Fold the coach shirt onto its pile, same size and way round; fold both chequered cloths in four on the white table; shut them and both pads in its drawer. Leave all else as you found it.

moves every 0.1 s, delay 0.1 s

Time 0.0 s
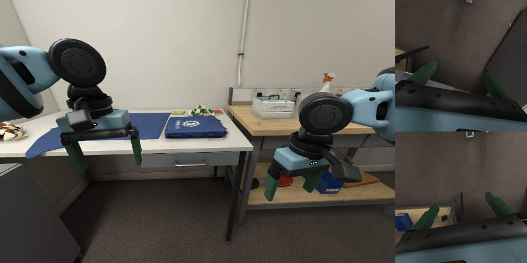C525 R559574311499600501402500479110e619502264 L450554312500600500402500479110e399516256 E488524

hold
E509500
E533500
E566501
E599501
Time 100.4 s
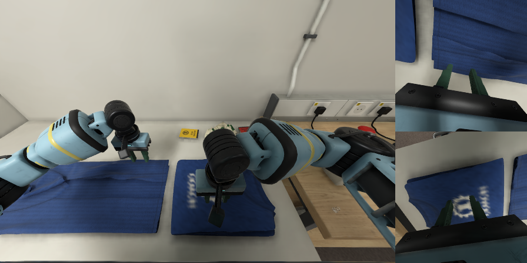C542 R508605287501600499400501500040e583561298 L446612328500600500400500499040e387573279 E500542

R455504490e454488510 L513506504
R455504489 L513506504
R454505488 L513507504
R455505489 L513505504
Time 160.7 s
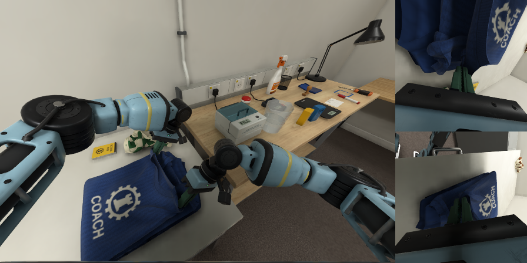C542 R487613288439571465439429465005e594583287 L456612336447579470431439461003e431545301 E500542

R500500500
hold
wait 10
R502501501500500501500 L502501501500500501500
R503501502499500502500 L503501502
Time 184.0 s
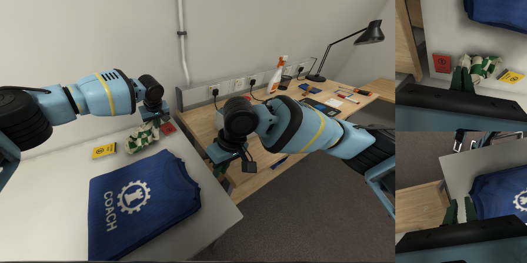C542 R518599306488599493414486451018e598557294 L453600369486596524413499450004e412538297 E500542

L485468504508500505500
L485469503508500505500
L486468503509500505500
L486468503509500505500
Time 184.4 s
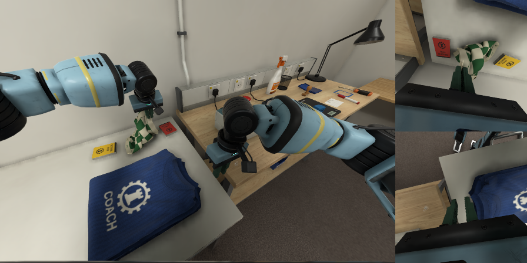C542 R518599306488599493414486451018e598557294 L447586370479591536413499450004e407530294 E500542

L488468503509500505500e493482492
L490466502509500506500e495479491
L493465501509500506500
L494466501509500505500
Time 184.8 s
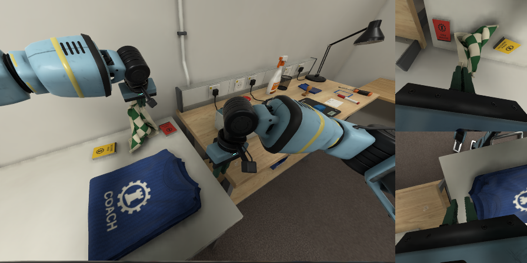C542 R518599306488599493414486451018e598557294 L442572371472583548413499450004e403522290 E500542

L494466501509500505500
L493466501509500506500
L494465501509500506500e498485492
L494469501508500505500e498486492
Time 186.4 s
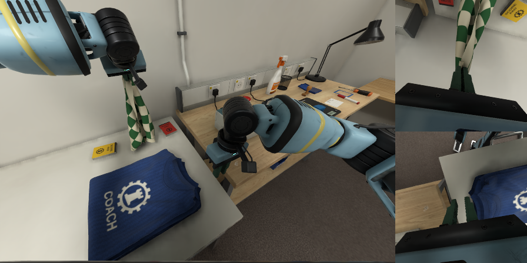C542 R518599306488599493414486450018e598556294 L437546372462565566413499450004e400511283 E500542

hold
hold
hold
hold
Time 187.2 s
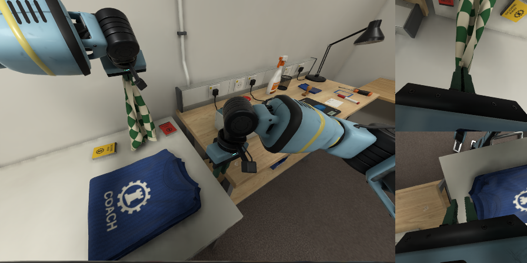C542 R518599306488599493414486450018e598556294 L437546372462565566413499450004e400511283 E500542

hold
L500499500
R500493501e499502498 L500491499501500500500e496511504
R500482501501500500500e496499494 L500479498502500500500e494520507
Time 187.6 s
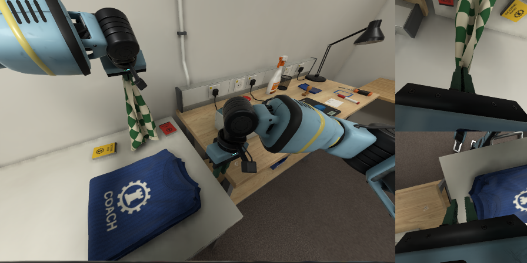C542 R518599306488599493414486451018e598556294 L437546372462565566413499450004e400511284 E500542

R499473501502500500500e494492490 L499470497502500500500e498519506
R499471500e493487488 L499468498502500500500e505515504
R500475499e493488486 L499474499e511515503
R500481499e493490484 L499483501500499501500e516516500
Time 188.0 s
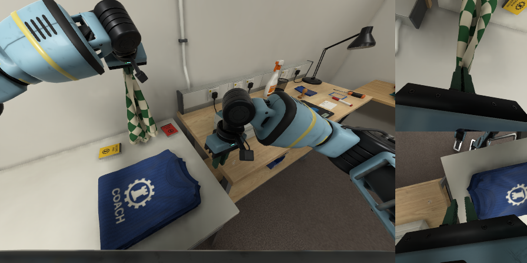C542 R518597316488599495414487450018e595563298 L437542380462563568413501451004e401531295 E500542

R500492500499500500500e493495482 L500496503498499501500e519517498
R500502500498500500500e494505488 L500509505e517524501
R500506500e497509496 L500512504e509520503
L500509502499500500500
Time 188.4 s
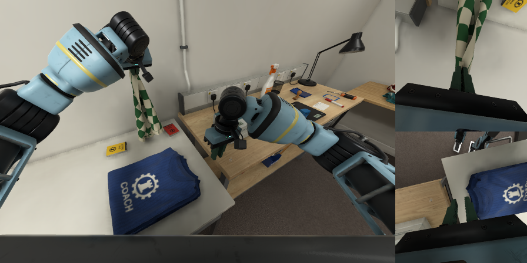C542 R518602323488599492414486451018e592569301 L437550390462565566413499450004e407545303 E500542

hold
hold
L500499499
hold
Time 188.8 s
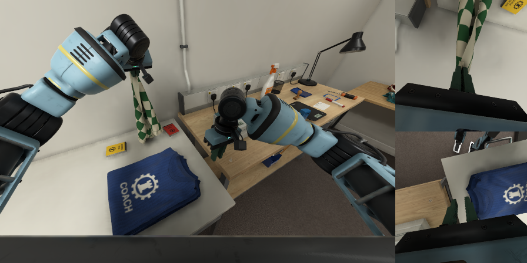C542 R518601323488599493414486451018e592569301 L437548389462565566413500450004e407544303 E500542

R500500500
hold
hold
L500498499
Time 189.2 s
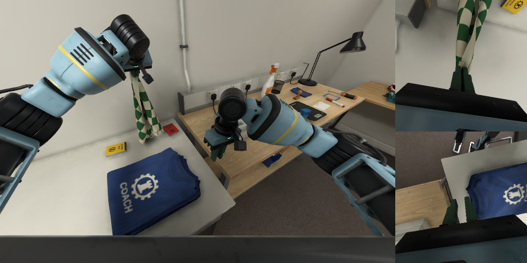C542 R518601323488599493414486451018e593569301 L437548389462565566413500450004e407544303 E500542

R502499500501501500500 L501494499502501501500
R504498500502502500500e507492499 L502489498503502502500
R506497500504503500500e511488498 L502482497505503502500
R508496500505504500500e513489497 L503476497507504503500
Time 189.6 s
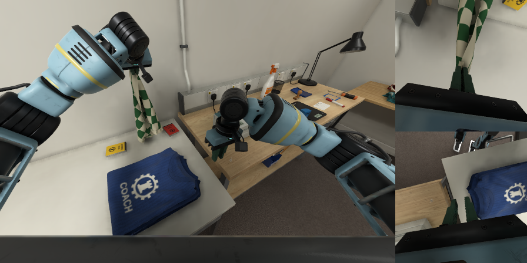C542 R519600323488599496413488452018e595566300 L437544388462561570412500452004e406543302 E500542

R510496499506505500500e513493496 L504471496508505503500
R512496499507506499500 L505468495509506504500
R513495500507507499500 L505464494510506504500
R513494500507507500500 L505465494510506504500
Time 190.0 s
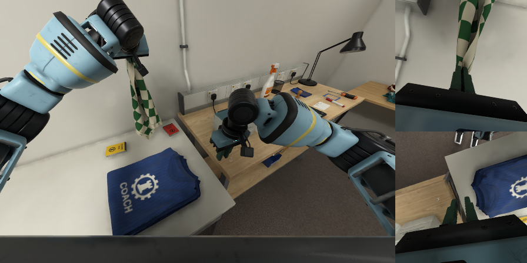C542 R523599322489599506410492458018e599564299 L439533387465551579409501459004e404541301 E500542

R512494499507507500500 L505465495510506504500
R512495499507506499500 L505466495510506504500
R512495500507506499500 L504464494511506504500
R513495500508507500505 L505465494510506504500e493488494
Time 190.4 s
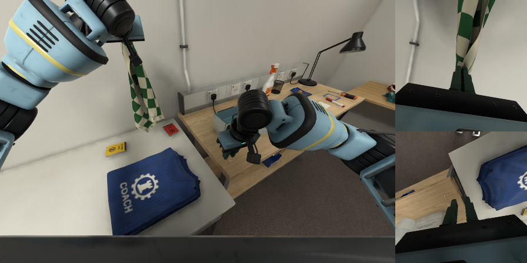C542 R528597322491598517406497467018e605563296 L441518384470536588405501467004e401537299 E500542

R516494500508507500500 L510467494509507504500
R519494500508507500511 L514469494509507503500
R524494501509507501500 L519473494509507502500
R527493502510508501510 L523473494508508501500
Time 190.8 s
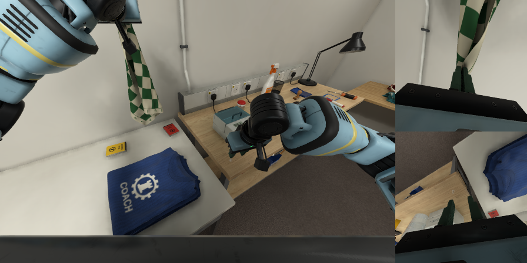C542 R537594323493595531402500478031e614562291 L447503382479521595402500478003e400532298 E500542

R528492502510508501500 L525474493508508501500
R528492501510507502509 L525474493508508501500
R528492501510507502500 L524474494508508501500
R528492502510507501506 L524474493508508501500e506490500
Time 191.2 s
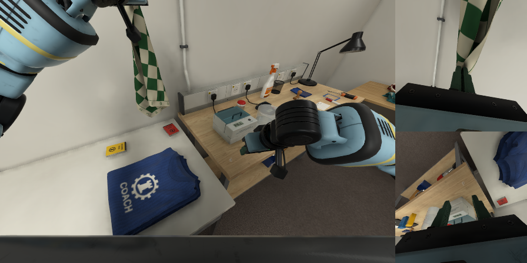C542 R548591323495590544401501488050e622561284 L456493379489511599401501489003e402530299 E500542

R524494502509507501500 L522478494507507501500
R521495501507506501503 L518482495506505501500
R516496501505504501500 L513486497504504501500
R511497501504503501500 L509490497503503501500
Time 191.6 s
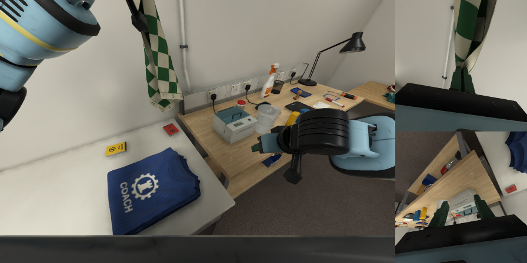C542 R558588324499583555400500498059e630560275 L465484377498501600400500498003e405527299 E500542

R506498500 L505494498502502500500
hold
hold
hold
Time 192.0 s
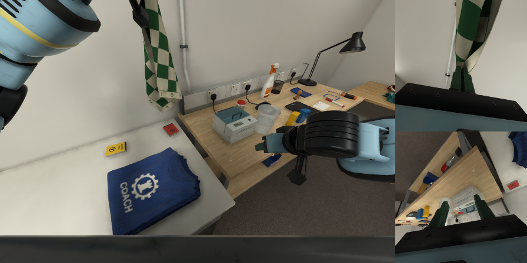C542 R560588324499582557400500499059e632560271 L467482376500499600400500500003e406526299 E500542

hold
hold
hold
hold
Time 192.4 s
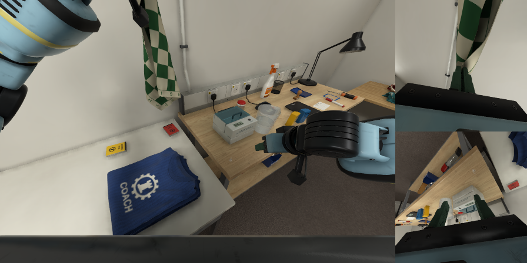C542 R560588324499582557400500499059e632560271 L467482376500499600400500500003e406526299 E500542

hold
hold
hold
hold
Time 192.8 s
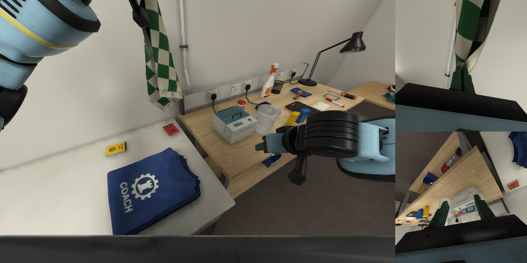C542 R560588324499582557400500499059e632560271 L467482376500499600400500500003e406526299 E500542

hold
hold
hold
hold
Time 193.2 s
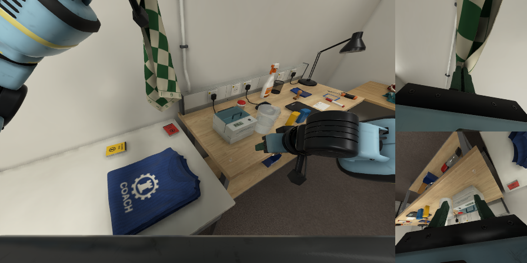C542 R560588324499582557400500499059e632560271 L467482376500499600400500500003e406526299 E500542

hold
hold
hold
hold
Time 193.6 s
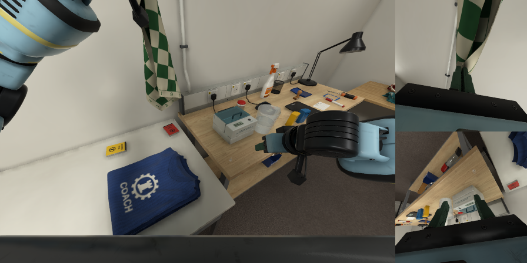C542 R560588324499582557400500499059e632560271 L467482376500499600400500500003e406526299 E500542

hold
hold
hold
hold
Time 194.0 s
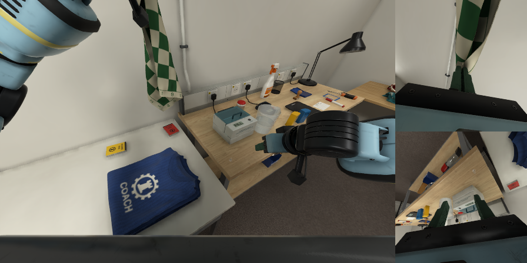C542 R560588324499582557400500499059e632560271 L467482376500499600400500500003e406526299 E500542

hold
hold
hold
hold
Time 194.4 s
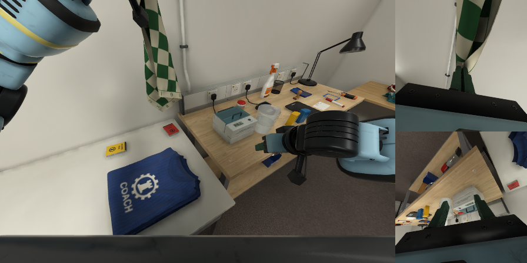C542 R560588324499582557400500499059e632560271 L467482376500499600400500500003e406526299 E500542

hold
hold
hold
hold
hold
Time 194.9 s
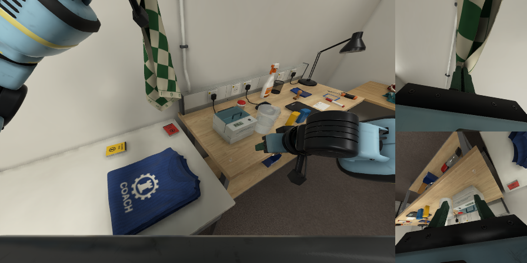C542 R560588324499582557400500499059e632560271 L467482376500499600400500500003e406526299 E500542

hold
hold
hold
hold
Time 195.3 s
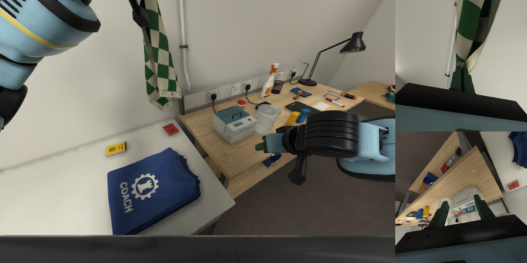C542 R560588324499582557400500499059e632560271 L467482376500499600400500500003e406526299 E500542

hold
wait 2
B500501501
B499504502
B498508504
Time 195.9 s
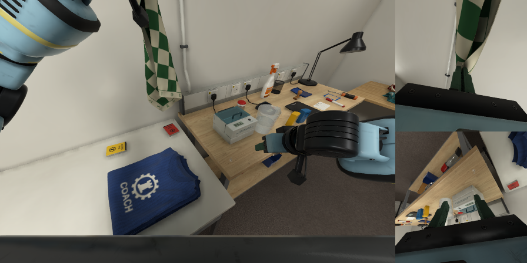C542 R560588324499582557400500499059e632560271 L467482376500499600400499500003e406526299 E500542

B497511507
B497515509
B496518511
B495521513
